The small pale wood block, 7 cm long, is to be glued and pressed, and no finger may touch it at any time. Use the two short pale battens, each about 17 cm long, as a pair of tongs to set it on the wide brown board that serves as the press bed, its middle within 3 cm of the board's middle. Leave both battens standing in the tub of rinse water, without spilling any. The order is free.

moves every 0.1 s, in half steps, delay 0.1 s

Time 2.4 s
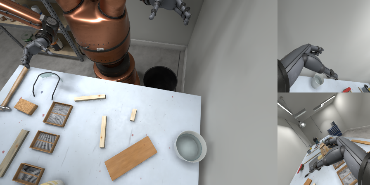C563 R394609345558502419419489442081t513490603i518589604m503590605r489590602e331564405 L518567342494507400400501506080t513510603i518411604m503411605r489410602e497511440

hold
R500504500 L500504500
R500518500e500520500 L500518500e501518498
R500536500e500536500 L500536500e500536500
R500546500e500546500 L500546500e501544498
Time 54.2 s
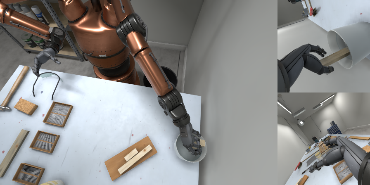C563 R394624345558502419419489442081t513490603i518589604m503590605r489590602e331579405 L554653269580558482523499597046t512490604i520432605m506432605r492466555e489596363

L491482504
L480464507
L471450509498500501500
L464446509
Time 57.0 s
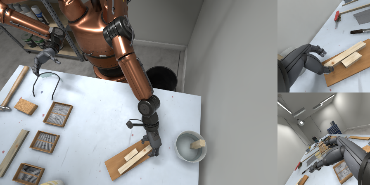C563 R393624345558502419419489442081t513490603i518589604m503590605r489590602e331579405 L503672266467591476440500580046t512490604i520432605m506432605r492466555e477596361

hold
hold
L502512501t500494500i500505500m500505500
L506526500
L506536500i500505500
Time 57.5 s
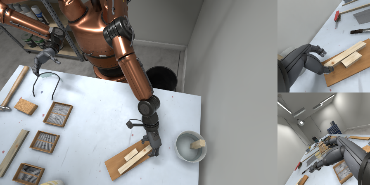C563 R393624345558502419419489442081t513490603i518589604m503590605r489590602e331579405 L503674266467591476441500580041t512488604i520434605m506434605r492466555e478599361

L504536499t500496500i500502500
L502532501t500501500i500499500
L500524500t500496499i500502500m500503499r500500499
L500514500t501500500i500501500m500501500r500500501
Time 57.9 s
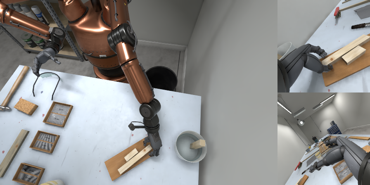C563 R394624345558502419419489442081t513490603i518589604m503590605r489590602e331579405 L504681266467591476441500580035t512484604i520436605m506437605r492466555e479605362

Lt501500500r500500501
Lt500501500r500500501
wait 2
Lt500496500i500504500m500505500
hold
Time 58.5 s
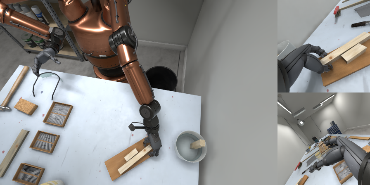C563 R393624345558502419419489442081t513490603i518589604m503590605r489590602e331579405 L504682266467591476440500580032t513483604i520438605m506439605r492466556e480606362

Li500504500m500505500
Lt500497500i500504500m500505500
Lt500497500i500504500m500505500
Lt500497500i500504500m500505500
